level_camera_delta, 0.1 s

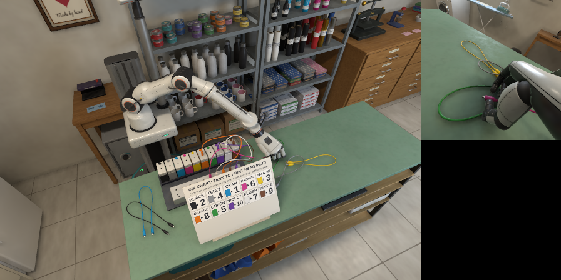R 313 1106 907, 25 95 19, 62 -1 -79, 9, tips 24 45 154, 25 89 156, 9 62 106, -14 57 94, -30 55 85. Base. Camera 1960, -5 73 69, 100 7 0

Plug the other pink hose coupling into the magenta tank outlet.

R504500494500500500501t500499500i500501500m500500500r500500500l500500501 B500500500
